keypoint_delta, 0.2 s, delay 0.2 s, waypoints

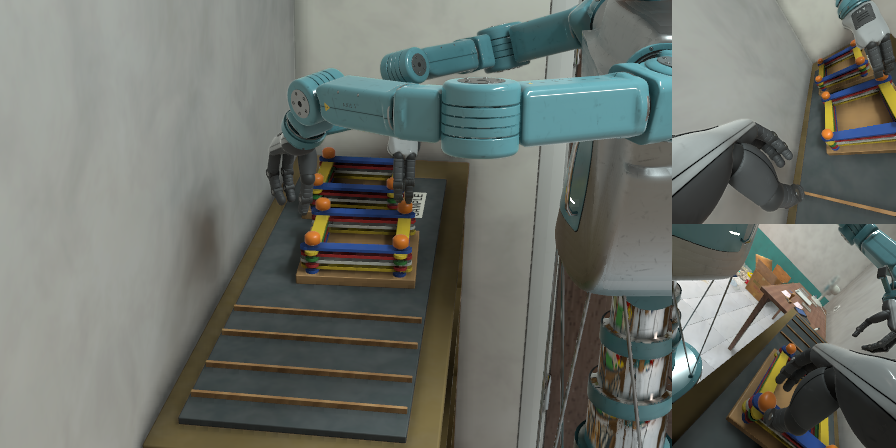R 119 716 1744, -1 100 0, -15 0 -99, 36, tips 15 21 124, 24 72 125, 6 72 125. L -68 626 1489, 1 100 0, 54 0 -84, 36, tips 15 -21 124, 24 -72 126, 6 -72 125. Base. Camera 834, 0 41 91, 100 1 0

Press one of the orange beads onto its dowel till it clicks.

R500500500499501496500501505t500500500i500500500m500500500 L499488491503501495498501503t500500500i500500500m500500500 B500500500
